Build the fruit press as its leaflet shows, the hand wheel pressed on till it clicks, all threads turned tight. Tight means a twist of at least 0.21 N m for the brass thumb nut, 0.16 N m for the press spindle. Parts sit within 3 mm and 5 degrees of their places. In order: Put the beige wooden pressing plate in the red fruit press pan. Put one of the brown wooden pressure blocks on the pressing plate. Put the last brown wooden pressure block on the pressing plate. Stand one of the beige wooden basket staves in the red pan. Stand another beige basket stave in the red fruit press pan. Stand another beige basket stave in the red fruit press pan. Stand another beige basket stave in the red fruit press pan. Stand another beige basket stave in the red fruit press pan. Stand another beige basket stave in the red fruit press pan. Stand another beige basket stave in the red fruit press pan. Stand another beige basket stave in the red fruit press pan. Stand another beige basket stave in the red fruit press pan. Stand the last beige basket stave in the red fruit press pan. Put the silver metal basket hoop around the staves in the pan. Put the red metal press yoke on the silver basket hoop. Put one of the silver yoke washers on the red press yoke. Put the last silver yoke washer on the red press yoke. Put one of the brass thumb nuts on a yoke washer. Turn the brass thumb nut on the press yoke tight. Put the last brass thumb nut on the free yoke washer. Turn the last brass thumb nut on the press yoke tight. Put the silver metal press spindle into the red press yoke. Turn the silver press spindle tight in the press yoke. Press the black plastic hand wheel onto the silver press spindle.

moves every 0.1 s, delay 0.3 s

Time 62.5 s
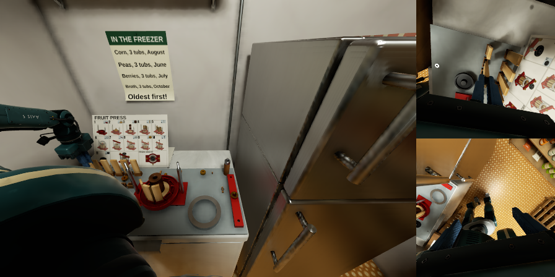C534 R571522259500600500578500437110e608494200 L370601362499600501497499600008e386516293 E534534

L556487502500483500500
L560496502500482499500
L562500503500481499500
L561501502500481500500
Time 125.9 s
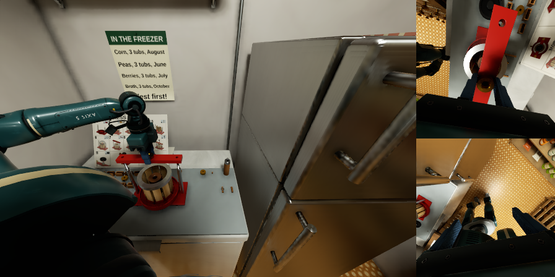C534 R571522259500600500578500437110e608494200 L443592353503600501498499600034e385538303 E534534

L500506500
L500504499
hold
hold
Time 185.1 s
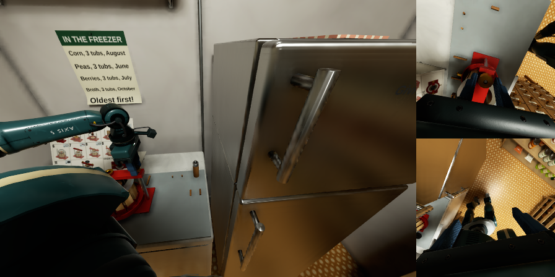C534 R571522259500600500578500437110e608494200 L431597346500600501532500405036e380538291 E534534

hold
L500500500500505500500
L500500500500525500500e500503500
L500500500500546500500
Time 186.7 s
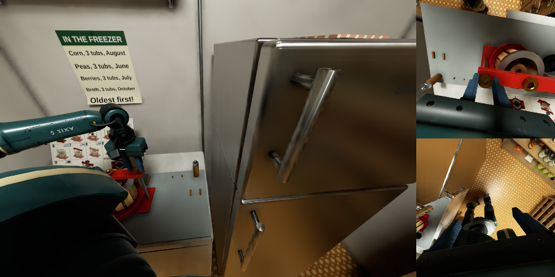C534 R571522259500600500578500437110e608494200 L431597346500600500402500519028e380539291 E534534

L500500501500558501500e499501500
L500500500500558500500
L500500500501558500500
L500500500501559500500e500501499
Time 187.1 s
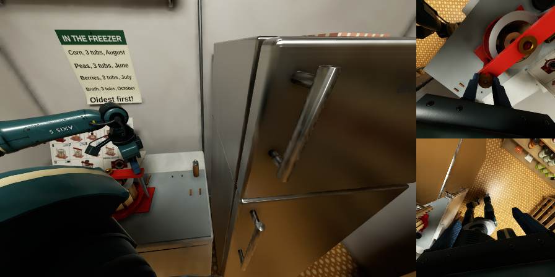C534 R571522259500600500578500437110e608494200 L431597345500600500444500583028e380538291 E534534

L500500500500559501500
L500500500500558501500
L500500500500558500500e500501500
L500500500500558500500
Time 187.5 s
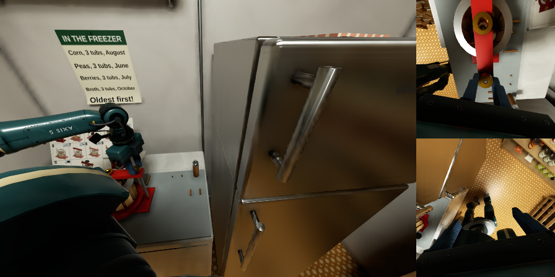C534 R571522259500600500578500437110e608494200 L431597345500600500539500592028e380539291 E534534

L500500500500559500500e499503499
L500500500500559500500
L500500500500558501500
L500500500500554501500
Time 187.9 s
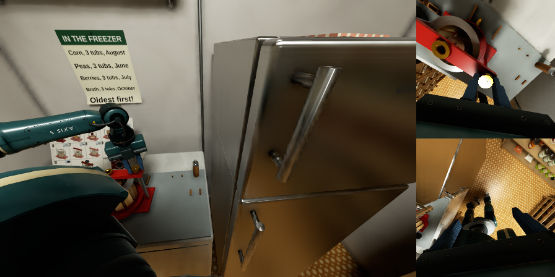C534 R571522259500600500578500437110e608494200 L431597345500600501592500539028e380539291 E534534

L500500500500534500500
L500500500500512500500
Le500505501
hold
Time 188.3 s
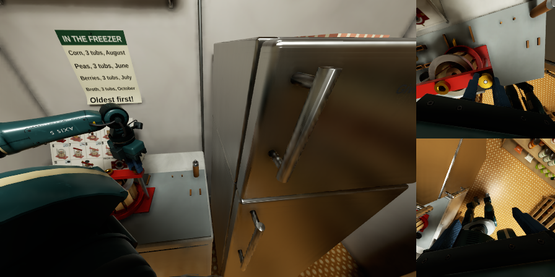C534 R571522259500600500578500437110e608494200 L431597346500600500589500455028e380539291 E534534

hold
L500500500500500500510
L500500500500500500508
hold
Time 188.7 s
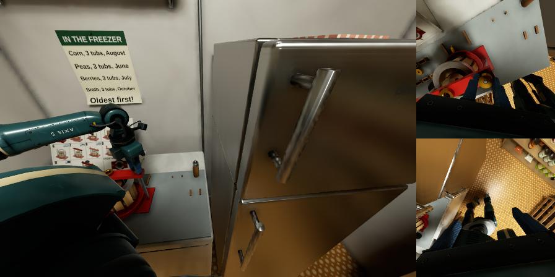C534 R571522259500600500578500437110e608494200 L431597346500600500584500446028e380541291 E534534

hold
L500500500500496500500
L500500500500476500500
L500500500500455500500
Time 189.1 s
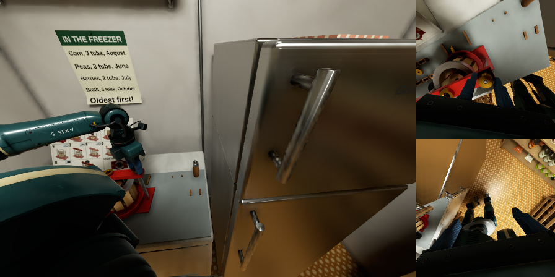C534 R571522259500600500578500437110e608494200 L431597346500600500584500446036e380541291 E534534

L500500500500445500500
L500500500500443500500e499501499
L500500500500443500500
L500500500500443500500
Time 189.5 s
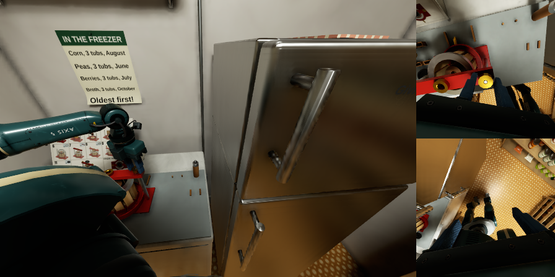C534 R571522259500600500578500437110e608494200 L431597346500600501598500478036e380540291 E534534

L500500500500443499500
L500500500501443499500e500502499
L500500500501443500500
L500500500500443500500
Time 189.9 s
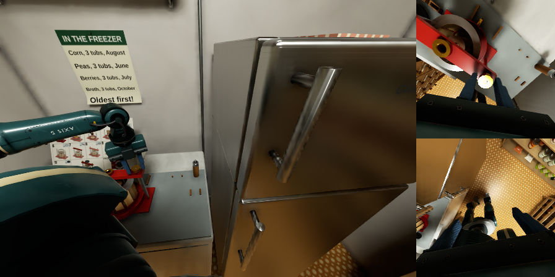C534 R571522259500600500578500437110e608494200 L431597346499600500580500560036e380539291 E534534

L500500500500443499500
L500500500500444499500e501501501
L500500500500443500500
L500500500500443500500
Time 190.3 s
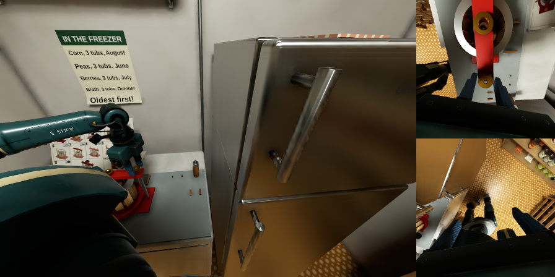C534 R571522259500600500578500437110e608494200 L431597345500600501505499600036e380539291 E534534

L500500500500443500500e499501499
L500500500500443500500
L500500500500443500500
L500500500500443500500
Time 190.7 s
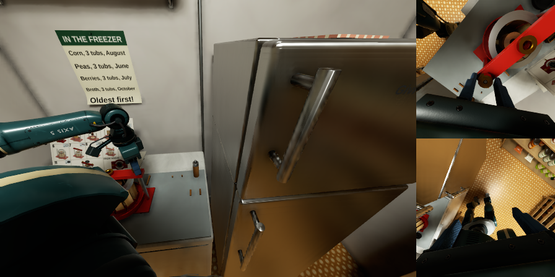C534 R571522259500600500578500437110e608494200 L431597345500600500428499569036e380539291 E534534

L500500500501443500500e500502500
L500500500501443500500
L500500500500443499500
L500500500500444499500
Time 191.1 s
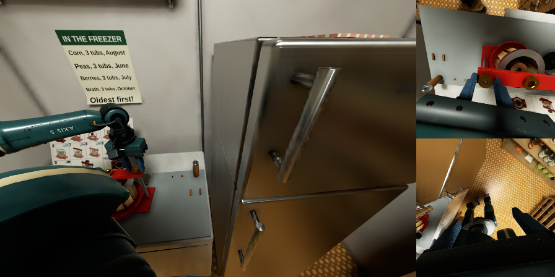C534 R571522259500600500578500437110e608494200 L431597345499600500402500479036e380539291 E534534

L500500500500444500500e499501499
L500500500500443500500
L500500500500443500500
L500500500500446499500
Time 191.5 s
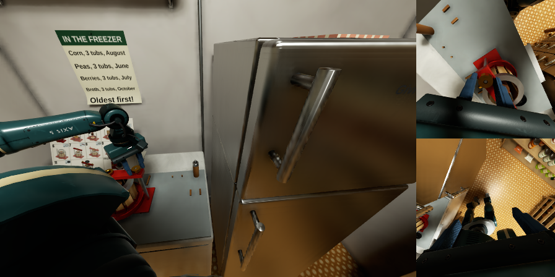C534 R571522259500600500578500437110e608494200 L431597346500600501453501412036e380538291 E534534

L500500500500460499500e501502501
L500500500500476500464
L500500500500489500500
L500500500
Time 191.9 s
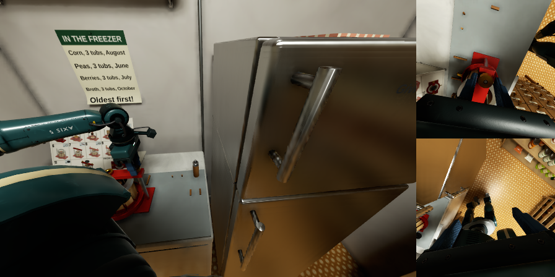C534 R571522259500600500578500437110e608494200 L431597346500600501524501403036e380537290 E534534

hold
L500500500500504500500
L500500500500525500500
L500500500500547500500
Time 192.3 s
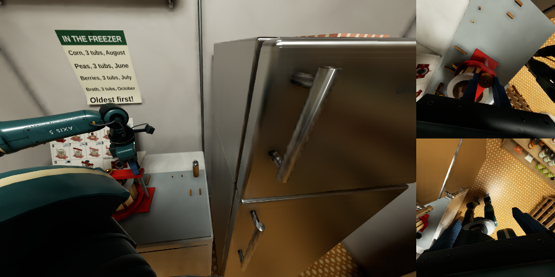C534 R571522259500600500578500437110e608494200 L431597346500600501546501411029e380538291 E534534

L500500500500556500500e500502500
L500500500500558501500
L500500500500558501500
L500500500500558501500e500503501
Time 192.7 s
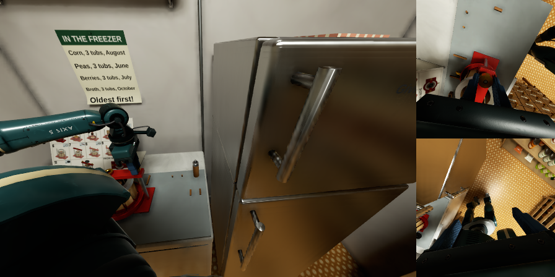C534 R571522259500600500578500437110e608494200 L431597345500600501500501400029e380538290 E534534

L500500500500558501500
L500500500500558501500
L500500500500559501500
L500500500500558501500e501502502
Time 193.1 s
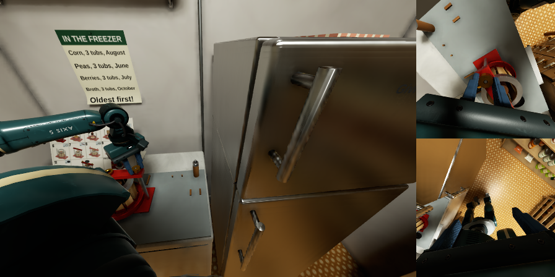C534 R571522259500600500578500437110e608494200 L431597345500600501423500436029e380539291 E534534

L500500500500558501500
L500500500500559501500
L500500500500558501500e501501502
L500500500500558501500
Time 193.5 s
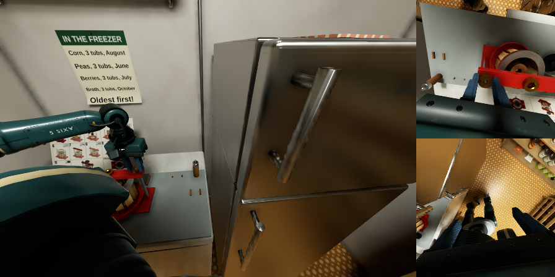C534 R571522259500600500578500437110e608494200 L431597345500600500402500519029e380539290 E534534

L500500500501559501500
L500500500501559500500e500500499
L500500500501558500500
L500500500501558500500e501503501
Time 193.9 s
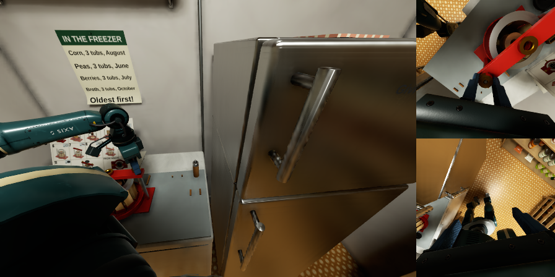C534 R571522259500600500578500437110e608494200 L431597345500600500453500588029e380539291 E534534

L500500500501558500500
L500500500501558500500
L500500500501558500500e500502499
L500500500500558500500
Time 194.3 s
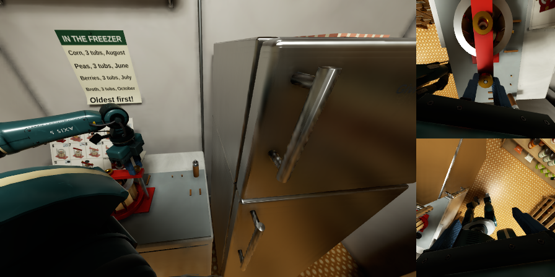C534 R571522259500600500578500437110e608494200 L431598345500600500539500592029e380540291 E534534

L500500500500559500500
L500500500500558500500
L500500500500558501500e500503501
L500500500501554501500
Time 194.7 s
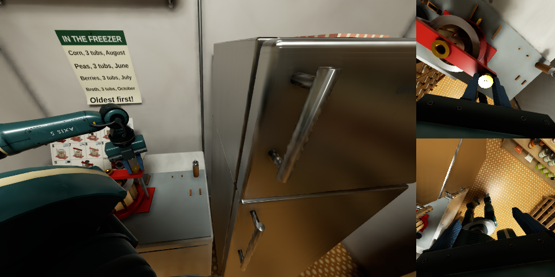C534 R571522259500600500578500437110e608494200 L431597345500600500596500528029e380539291 E534534

L500500500501533500500
L500500500500512500500
hold
hold
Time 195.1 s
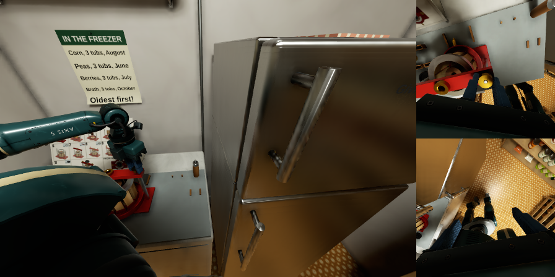C534 R571522259500600500578500437110e608494200 L431597345500600501587500450029e380540290 E534534

L500500500500500501510
L500500500500500501507
hold
hold
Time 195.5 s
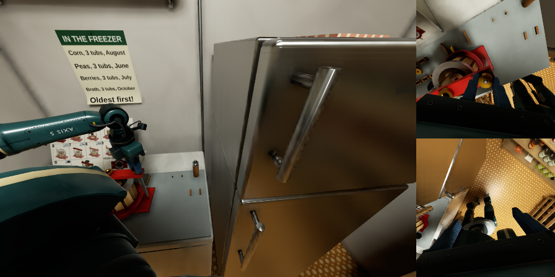C534 R571522259500600500578500437110e608494200 L431597345500600501584500446029e380540291 E534534

L500500500500496500500
L500500500500476499500
L500500500500454499500
L500500500500445500500e499501499
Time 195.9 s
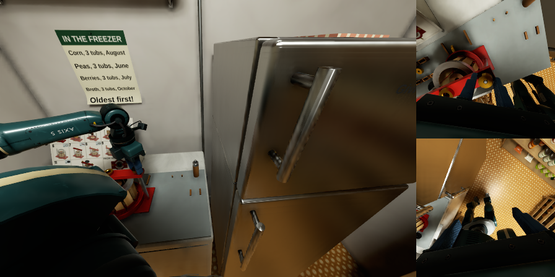C534 R571522259500600500578500437110e608494200 L431597345499600501584501446036e380540291 E534534

L500500500500443500500
L500500500500443500500
L500500500500444500500e500501501
L500500501500443499500
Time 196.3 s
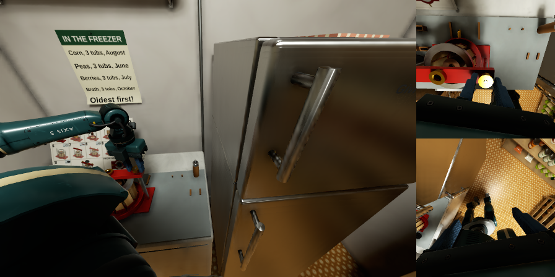C534 R571522259500600500578500437110e608494200 L431597345500600501599500512036e380539291 E534534

L500500500500443499500
L500500500500443500500
L500500500500443500500e500501500
L500500500500443500500
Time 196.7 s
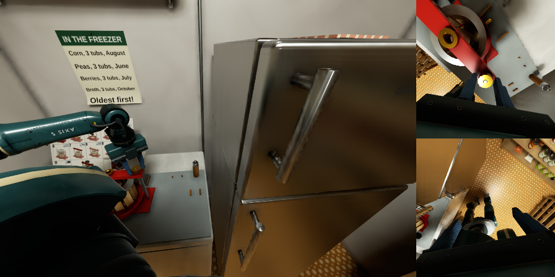C534 R571522259500600500578500437110e608494200 L431598346500600500564500577036e380540291 E534534

L500500500500443500500
L500500500500443500500e499500499
L500500500501443500500
L500500500501443500500
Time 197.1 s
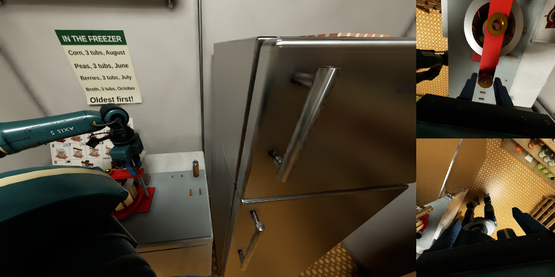C534 R571522259500600500578500437110e608494200 L431597346500600500473500596036e380538291 E534534

L500500500500443499500e501501501
L500500500500443499500
L500500500500444500500
L500500500500443500500e500499500
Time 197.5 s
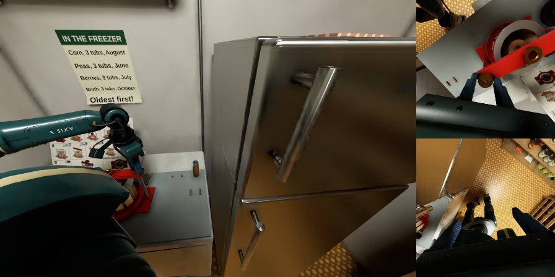C534 R571522259500600500578500437110e608494200 L431597346500600501409499541036e380539291 E534534

L500500500500443500500
L500500500500443500500e500502501
L500500500500443499500
L500500500500443499500
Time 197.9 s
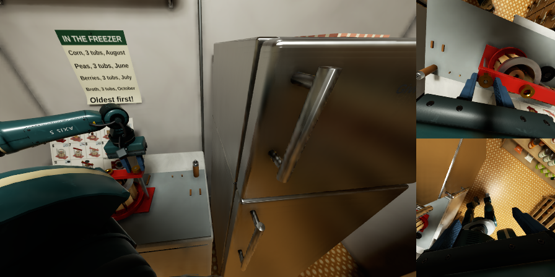C534 R571522259500600500578500437110e608494200 L431597346500600501409500458036e380538291 E534534

L500500500500442500500
L500500500500443500500e500500500
L500500500500447500500
L500500500500460500500
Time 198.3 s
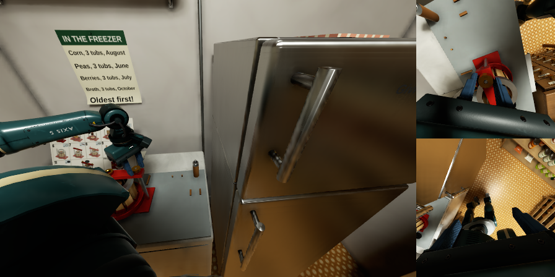C534 R571522259500600500578500437110e608494200 L431597346500600501474501403036e380538291 E534534

L500500500500476500464
L500500500500489500500
hold
hold
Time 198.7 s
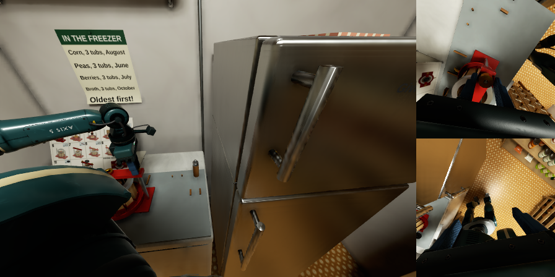C534 R571521259500600500578500437110e608494200 L431597346499600501541501409036e380537291 E534534

L500500500500504499500
L500500500500525500500e499503499
L500500500500547500500
L500500500500556500500
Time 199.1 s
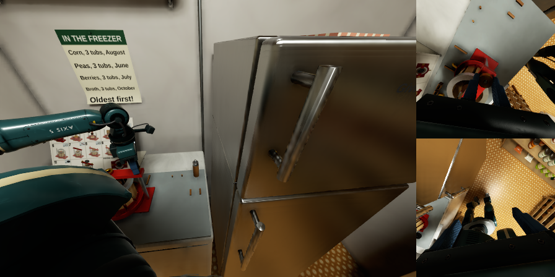C534 R571522259500600500578500437110e608494200 L431597346499600501546501411027e380537291 E534534

L500500500500558501500e501502502
L500500500500558501500
L500500500500559501500
L500500500500559501500e501502502
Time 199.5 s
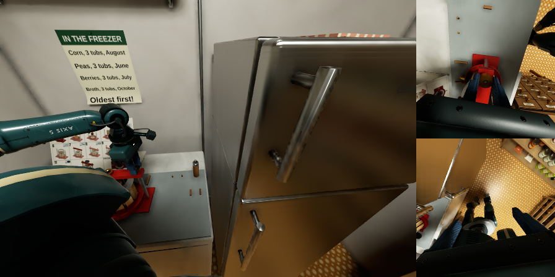C534 R571522259500600500578500437110e608494200 L431597345500600501490501401027e380538291 E534534

L500500500500559501500
L500500500500559501500
L500500500500558501500e501501502
L500500500501558501500
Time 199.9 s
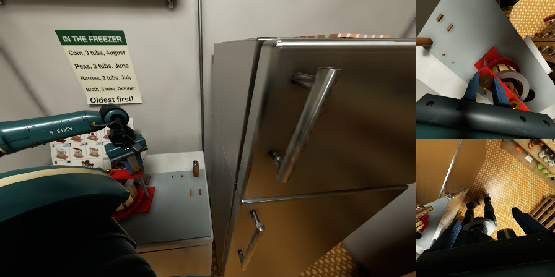C534 R571522259500600500578500437110e608494200 L431597345500600500417500445027e380539291 E534534

L500500500501558501500
L500500500501558501500e500501500
L500500500501559501500
L500500501501558501500
